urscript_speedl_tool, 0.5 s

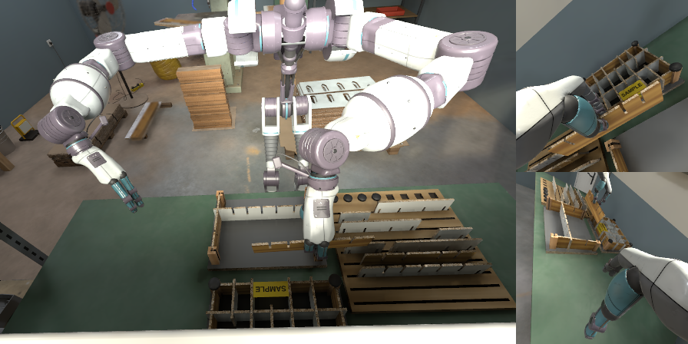R -456 585 512, -1 100 0, 75 0 -66, 119, tips 21 -14 152, 30 130 154, 6 130 155. L 100 584 324, 2 99 12, 0 -12 99, 1, tips 21 -47 153, 30 -69 155, 6 -69 155. Base. Camera 772, -4 71 70, 100 6 0

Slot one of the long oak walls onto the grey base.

speedl(in_tool([0.000, 0.000, 0.000, 0.00, 0.00, 0.00]), a=5) # right
rq_move(0) # right
set_thumb([0.000, 0.000, 0.000]) # right
set_index([0.000, 0.000, 0.000]) # right
set_middle([0.000, 0.000, 0.000]) # right
speedl(in_tool([0.209, 0.036, 0.022, -0.08, -0.01, 0.00]), a=5) # left
rq_move(255) # left
set_thumb([0.000, 0.000, 0.000]) # left
set_index([0.000, 0.000, 0.000]) # left
set_middle([0.000, 0.000, 0.000]) # left
set_base([0.000, 0.000, 0.000])
